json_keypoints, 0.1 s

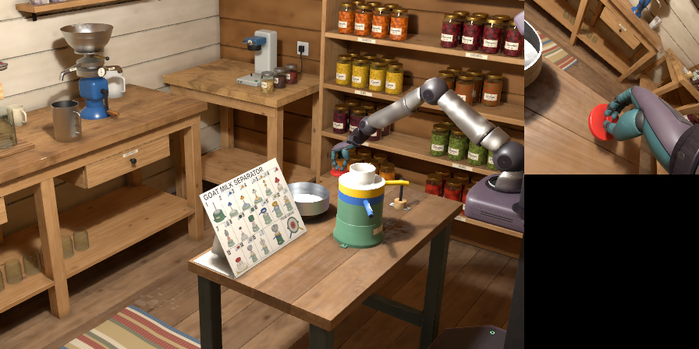R 760 -43 111, 1 0 -100, 100 1 1, 7, tips 16 35 124, 23 57 125, 6 59 125, -10 40 60, -21 40 54. Base. Camera -571 2201 1178, 57 -73 -39, -79 -61 0
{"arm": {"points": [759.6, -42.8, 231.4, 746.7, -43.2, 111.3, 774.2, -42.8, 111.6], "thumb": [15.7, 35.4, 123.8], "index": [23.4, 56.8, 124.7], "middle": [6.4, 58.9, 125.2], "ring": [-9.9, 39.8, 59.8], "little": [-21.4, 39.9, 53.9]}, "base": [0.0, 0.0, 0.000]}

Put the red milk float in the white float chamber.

{"arm": {"points": [722.3, -0.3, 279.6, 712.0, -1.2, 159.6, 731.9, 0.9, 159.6], "thumb": [15.6, 45.9, 120.3], "index": [22.9, 53.2, 123.3], "middle": [5.4, 52.9, 122.2], "ring": [-10.0, 40.4, 58.0], "little": [-21.4, 40.9, 51.9]}, "base": [0.1, 0.0, 0.000]}
